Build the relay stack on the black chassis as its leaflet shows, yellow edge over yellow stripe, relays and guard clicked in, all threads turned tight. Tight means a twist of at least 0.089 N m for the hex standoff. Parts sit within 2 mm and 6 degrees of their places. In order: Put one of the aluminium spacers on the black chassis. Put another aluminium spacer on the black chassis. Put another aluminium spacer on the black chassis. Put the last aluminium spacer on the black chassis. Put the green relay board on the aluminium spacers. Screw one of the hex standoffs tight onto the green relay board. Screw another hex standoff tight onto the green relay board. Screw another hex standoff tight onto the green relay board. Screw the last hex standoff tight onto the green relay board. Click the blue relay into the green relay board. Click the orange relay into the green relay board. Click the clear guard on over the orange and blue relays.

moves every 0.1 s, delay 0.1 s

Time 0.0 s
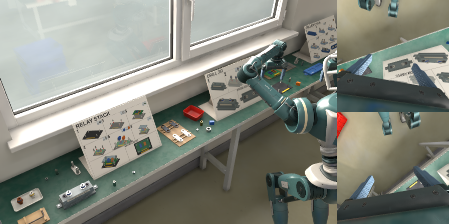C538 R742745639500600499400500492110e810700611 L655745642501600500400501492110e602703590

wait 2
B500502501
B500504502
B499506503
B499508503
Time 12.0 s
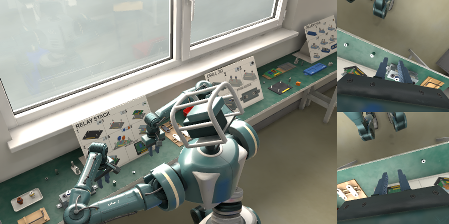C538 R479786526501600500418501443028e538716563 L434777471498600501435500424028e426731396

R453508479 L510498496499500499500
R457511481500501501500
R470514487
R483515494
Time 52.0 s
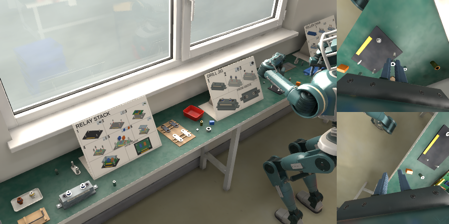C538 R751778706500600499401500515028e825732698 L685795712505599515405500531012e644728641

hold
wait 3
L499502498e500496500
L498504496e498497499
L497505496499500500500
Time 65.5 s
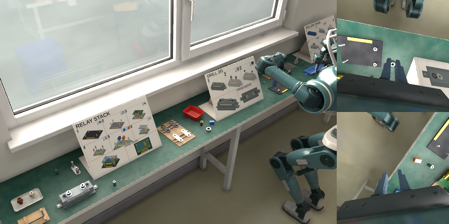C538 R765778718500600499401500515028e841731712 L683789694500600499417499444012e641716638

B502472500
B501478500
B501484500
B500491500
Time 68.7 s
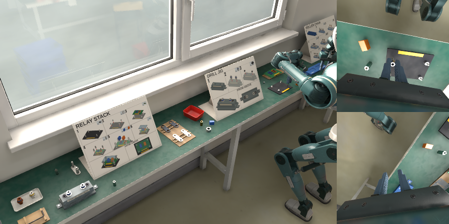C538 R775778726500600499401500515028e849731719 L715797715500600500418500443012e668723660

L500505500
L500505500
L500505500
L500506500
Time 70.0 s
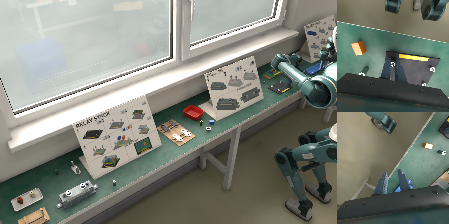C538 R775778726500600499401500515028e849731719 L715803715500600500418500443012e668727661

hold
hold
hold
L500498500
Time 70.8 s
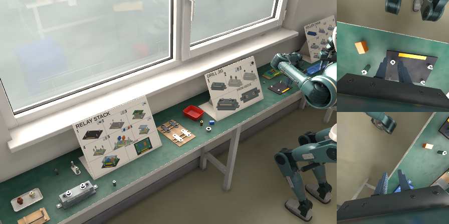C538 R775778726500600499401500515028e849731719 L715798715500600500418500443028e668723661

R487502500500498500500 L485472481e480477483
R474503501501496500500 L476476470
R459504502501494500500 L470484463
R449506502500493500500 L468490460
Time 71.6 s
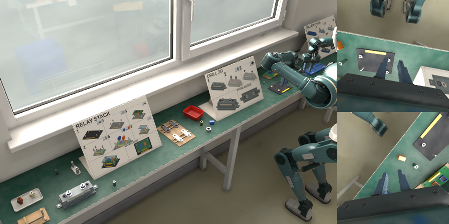C538 R741782727501600500400501498028e815720736 L693785686500600501418501443028e643712634

R444507502500492501500 L467494458
R444506502500492501500 L466494459
R444506502500493501500 L467494459e481501447
R444507502500492500500 L467495458e485502444
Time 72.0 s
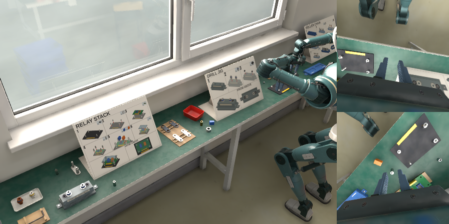C538 R717785728500600500401500487028e790721739 L679782668500600501417501444028e633712612

R444507502500492500500 L467494459e489506442
R444507502500492501500 L467494459e493511441
R444507502501492501500 L467494458e497515439
R445507502501493501500 L467494458e502518439
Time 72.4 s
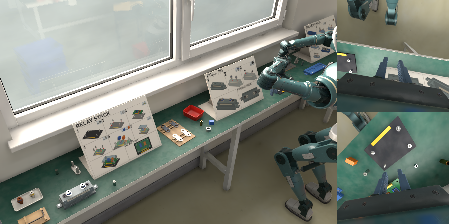C538 R693789729501600500403501475028e767724734 L666780651500600501417501444028e630716585

R447510502500493501500 L467494458
R458513503500494501500 L468494460498500500500
R473516502500496501500 L471495464
R487514502 L476496471
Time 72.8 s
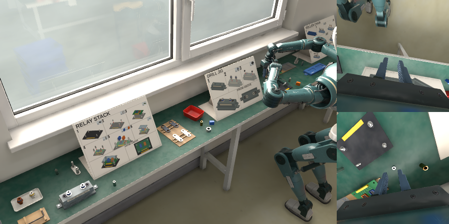C538 R676794729500600499405500467028e750729725 L653777634501600500417501444028e634726562

R495509502 L483497480
R499504502501500500500 L491498489
L496499496
L499500499
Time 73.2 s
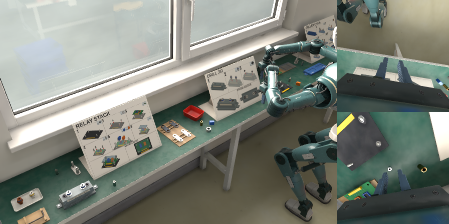C538 R674797729500600500406500467028e748731724 L649776628501600500417500444028e637730555

hold
hold
R502500505
R505499509500500501500
R505500508
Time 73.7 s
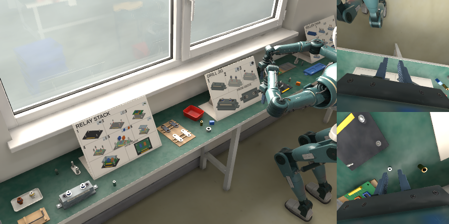C538 R675797731500600500406500467028e749731725 L649777628500600500417500444028e637730555

R503500505
hold
hold
hold
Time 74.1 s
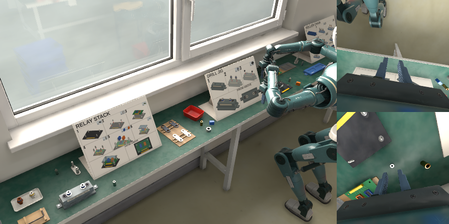C538 R676797732499600500406500467028e750731726 L649777628500600500417500444028e637730555

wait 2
R501505498
R502510496500500499500
R502518494
R502522492
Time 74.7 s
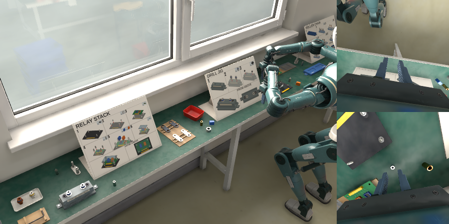C538 R677801731500600500406500467028e750733726 L649777628500600500417500444028e637730555

R502520494
R501513499
R500506500
R499502500
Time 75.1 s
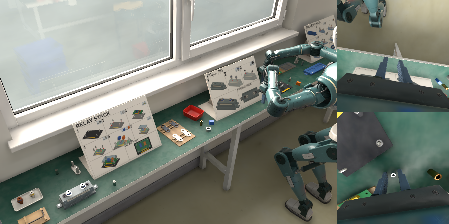C538 R677807730500600500406501467028e750736726 L649777628500600500417500444028e637730555

hold
R500500500499500500479
hold
R500500500500500500500
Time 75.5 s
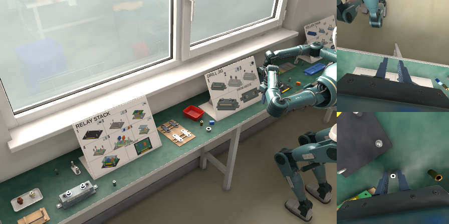C538 R677807729500600499406500467016e750736726 L649777628500600500417500444028e637730555

R500500500
hold
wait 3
R500496500
R500491500
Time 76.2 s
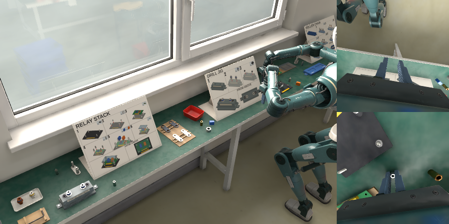C538 R677807729500600500406500467012e750736726 L649777628500600500417500444028e637730555

R500482500
R502474500500499500500
R510469500500494500500
R518470499500488500500
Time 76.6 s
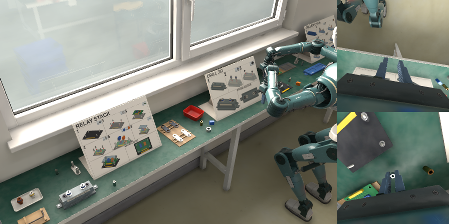C538 R679797729500600500407500463012e753730728 L649777628500600500417500444028e637730555

R524478498500484500500e524482512
R526488498500483499500
R527495498500483499500
R527499498500482500500
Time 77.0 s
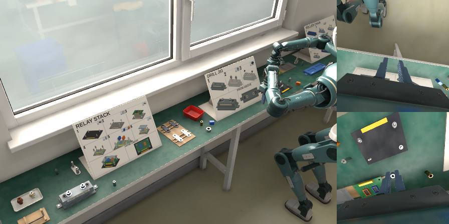C538 R689790729500600500418500442012e763725733 L649777628500600500417500444028e637730555

R528501499500482500500
R527502499500482499500
R526504498500483499500
R523507498500485500500
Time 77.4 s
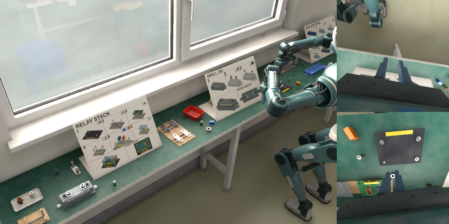C538 R701791728500600500437500423012e774725737 L649777628500600500417500444028e637730555

R517511499499489500500
R510513500499494499500
R504510500500497499500
R501505500
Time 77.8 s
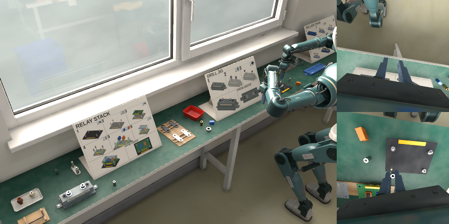C538 R706795728501600499446500416012e778727738 L649777628500600500417500444028e637730555

R500502500
hold
hold
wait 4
R501503501
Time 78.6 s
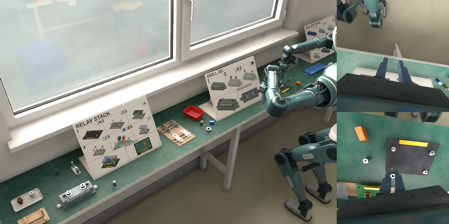C538 R706796728501600500446500416012e778727738 L649777628500600500417500444028e637730555

R502506501500500501500
R503508501
R502507501
R501506500
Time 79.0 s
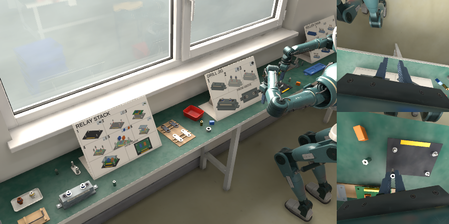C538 R707799728500600500446500416012e779729739 L649777628500600500417500444028e637730555

R500505500
R500504500
R500504500
R500506500
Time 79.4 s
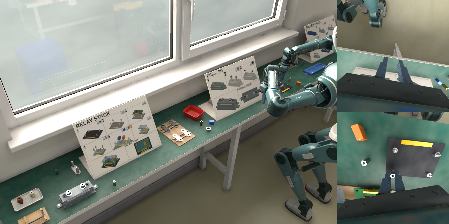C538 R707801728500600500446500416012e779730739 L649777628500600500417500444028e637730555

R500507500
R500507500
R500507500
R500507500
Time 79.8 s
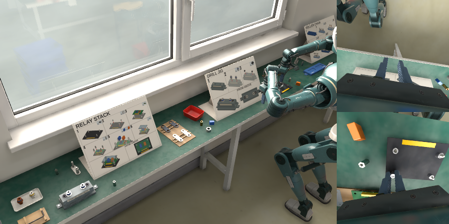C538 R707804728500600500446500416012e779731739 L649777628500600500417500444028e637730555

R500507500
hold
hold
R500501500500500500516
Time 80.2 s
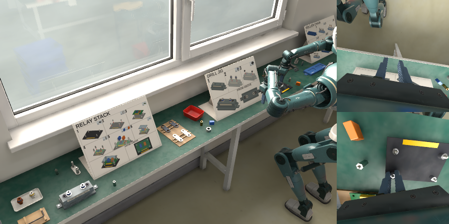C538 R707805728500600500446500416012e779732739 L649777628500600500417500444028e637730555

hold
hold
hold
hold
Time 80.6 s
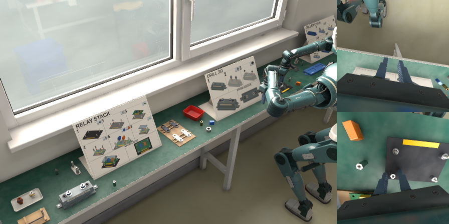C538 R707805728500600500446500416028e779732739 L649777628500600500417500444028e637730555

R500496500
R500491500
R500482500
R500475502500503500540
R497472509500516500540e500482498
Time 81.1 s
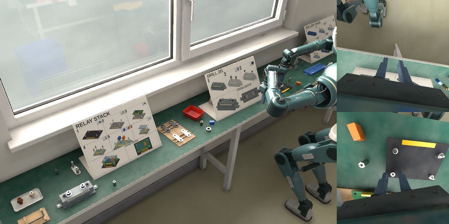C538 R707800728500600500446500416029e780729739 L649777628500600500417500444028e637730555

R495474516500531500540e498485498
R493480521500540500540e496490498
R492488522499542500540e494494498
R492493523499543500536
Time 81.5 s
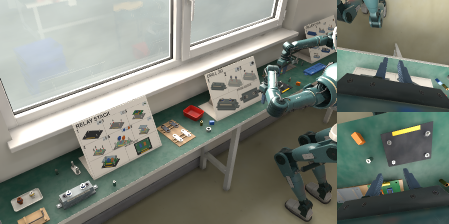C538 R705790735500600500414500449065e778724738 L649776628500600500417500444028e637730555

R492494522500543500500
R493495523500543500500
R492496522500543500500
R492497523500543500500
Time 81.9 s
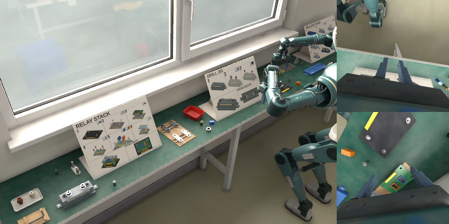C538 R701788745500600500401500511097e774724737 L649777628500600500417500444028e637730555

R492498523500543500500
R493499522500541501500
R494502519500536501500
R495506514500527500500
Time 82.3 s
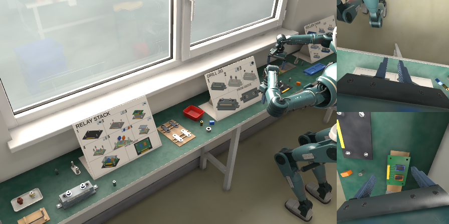C538 R698787754500600500425500566097e770725735 L649777628500600500417500444028e637730555

R497509508500516500500
R499508504500507500500
R500504502
hold
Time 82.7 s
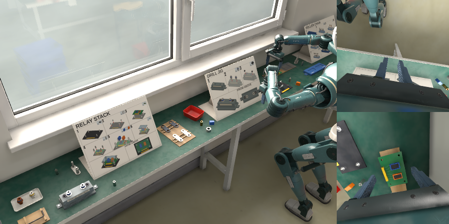C538 R697790758500600499441500581097e768726735 L649777628500600500417500444028e637730555

hold
hold
R501505501
R503511502501499500500
R506520503501498500500
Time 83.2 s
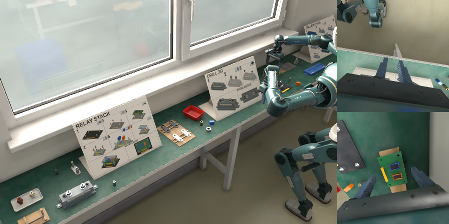C538 R697792758500600500441500581097e768727735 L649777628500600500417500444028e637730555

R507526504500497500500e504508502
R505527504
R503523503500499500500
R501517501
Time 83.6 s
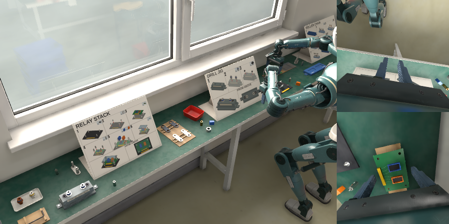C538 R699802759500600500438500579097e769731736 L649777628500600500417500444028e637730555

R501511501
R500506500
hold
hold
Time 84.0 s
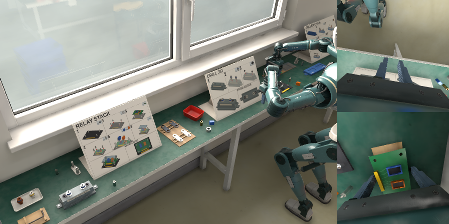C538 R700806760500600500438500578097e769733736 L649777628500600500417500444028e637730555

R500499500500500500476
hold
hold
hold
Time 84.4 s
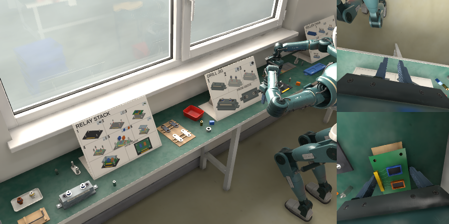C538 R700806760500600500438500578082e769733736 L649777628500600500417500444028e637730555

hold
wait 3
R500496500
R500491500
R500482499
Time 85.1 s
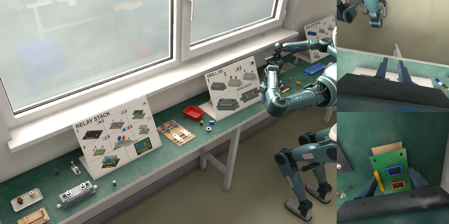C538 R700805760500600500438500578081e769732736 L649777628500600500417500444028e637730555

R500475497
R499471484
R497472469
R497481457500499500500
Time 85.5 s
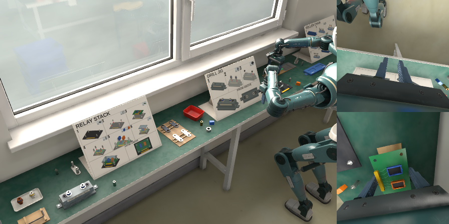C538 R699795755500600500438500578081e771726736 L649777628500600500417500444028e637730555

R497492451
R496499449
R496502449
R496506452
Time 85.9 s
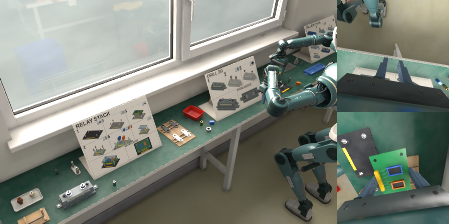C538 R698791734500600501437499578081e771722736 L649777628500600500417500444028e637730555

R497511459
R498515474
R499516488e493503498
R500511497
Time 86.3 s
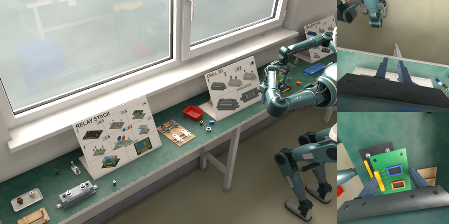C538 R697796720500600501437500578081e768723734 L649777628500600500417500444028e637730555

R500505499
R500502500
hold
hold
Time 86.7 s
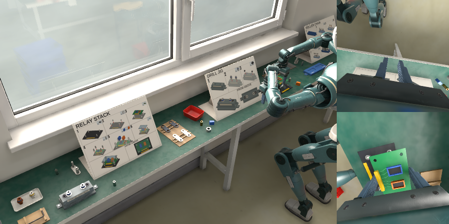C538 R697798719500600500437500578081e768724734 L649777628500600500417500444028e637730555

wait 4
R502501497
R503503492
R505503489
R506503487
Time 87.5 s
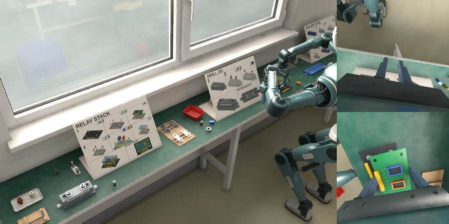C538 R698799717500600500437500578081e768724735 L649777628500600500417500444028e637730555

R506503489
R504503493
R501503497
R500504499
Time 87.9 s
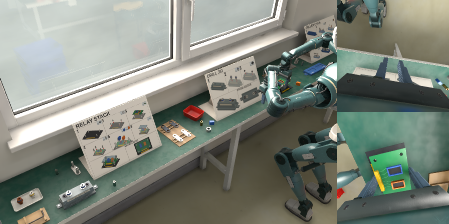C538 R700800713500600500437500578081e768724735 L649777628500600500417500444028e637730555

R500504500
R500504500
R500504500
R500505500
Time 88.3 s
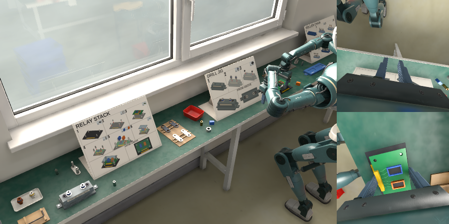C538 R700802713500600500437500578081e768725735 L649777628500600500417500444028e637730555

R500506500
R500506500
hold
R500501500
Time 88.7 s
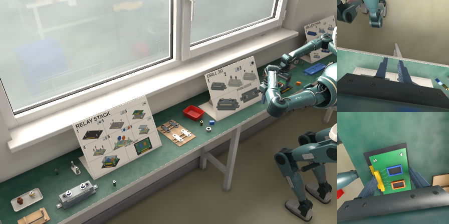C538 R700804713500600500437500578081e767726735 L649777628500600500417500444028e637730555

hold
hold
R500501500500500500512
hold
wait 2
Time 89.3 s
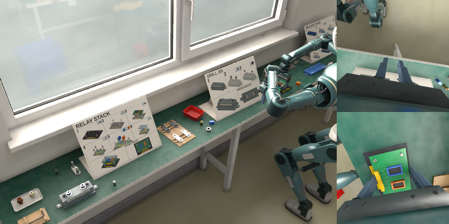C538 R700805713500600500437500578093e767726735 L649777628500600500417500444028e637730555

R500498500
R500494500
R500486500
R500478500
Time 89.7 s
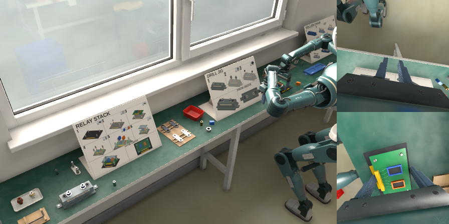C538 R700803713500600500437500578093e768725735 L649777628500600500417500444028e637730555

R505473505500491500460
R515473515500474500460
R523478523500460499460
R525486526500454499460
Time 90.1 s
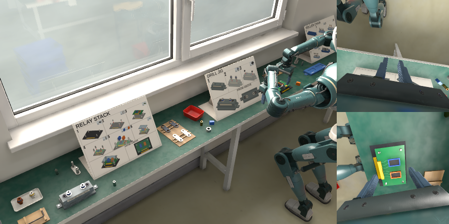C538 R704792717499600500420500560075e776721737 L649777628500600500417500444028e637730555

R526492527500452500460e531500506
R526495528501452500466e532501505
R526497527501452500500e528502503
R525499526501453499500
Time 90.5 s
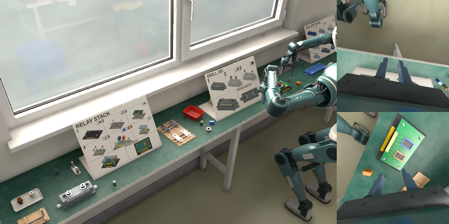C538 R715789729499600500400499494039e790721739 L649776628500600500417500444028e637730555

R521503522500460499500
R515508516500472499500
R508510509500484500500
R503508504500493500500
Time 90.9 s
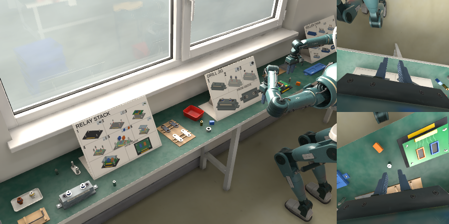C538 R723791737500600500416500446028e797724740 L649777628500600500417500444028e637730555

R501504501
hold
hold
hold
R500502499501497500500
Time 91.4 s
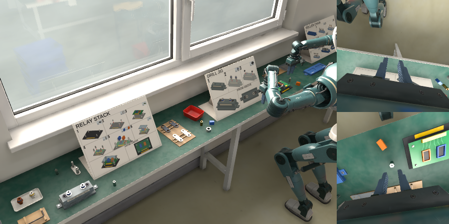C538 R723792738500600500418500443028e797725740 L649777628500600500417500444028e637730555

R501503498501494500500
R502506497500490500500
R503509496500485500500
R504512496500483500500
